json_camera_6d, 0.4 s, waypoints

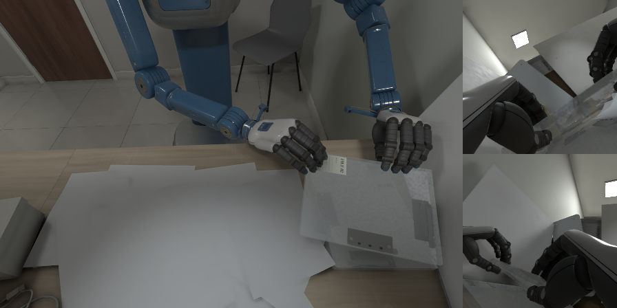R 236 11 635, 77 63 3, 23 -23 -95, 19, tips 22 40 178, 31 81 178, 6 81 178, -18 78 173, -39 79 155. L 417 31 614, -25 95 -18, 17 23 96, 18, tips 23 -45 177, 30 -84 178, 6 -84 177, -18 -82 173, -39 -81 155. Camera 1358, -5 -64 -77
{"right": {"position": [0.236, 0.011, 0.635], "rotation": [0.594, -0.739, 0.319, 0.228, -0.225, -0.947], "gripper": 0.019, "thumb": [0.022, 0.040, 0.178], "index": [0.031, 0.081, 0.178], "middle": [0.006, 0.081, 0.178], "ring": [-0.018, 0.078, 0.173], "little": [-0.039, 0.079, 0.155]}, "left": {"position": [0.417, 0.031, 0.614], "rotation": [-0.953, -0.205, 0.222, 0.174, 0.227, 0.958], "gripper": 0.018, "thumb": [0.023, -0.045, 0.177], "index": [0.030, -0.084, 0.178], "middle": [0.006, -0.084, 0.177], "ring": [-0.018, -0.082, 0.173], "little": [-0.039, -0.081, 0.155]}}

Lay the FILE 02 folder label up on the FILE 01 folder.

{"right": {"position": [0.241, 0.013, 0.643], "rotation": [0.586, -0.712, 0.388, 0.411, -0.151, -0.899], "gripper": 0.031, "thumb": [0.021, 0.036, 0.177], "index": [0.031, 0.094, 0.178], "middle": [0.006, 0.090, 0.178], "ring": [-0.018, 0.090, 0.173], "little": [-0.039, 0.089, 0.155]}, "left": {"position": [0.416, 0.038, 0.623], "rotation": [-0.965, -0.181, 0.191, 0.188, 0.034, 0.982], "gripper": 0.032, "thumb": [0.022, -0.038, 0.175], "index": [0.030, -0.096, 0.178], "middle": [0.006, -0.095, 0.177], "ring": [-0.018, -0.094, 0.173], "little": [-0.039, -0.092, 0.155]}}
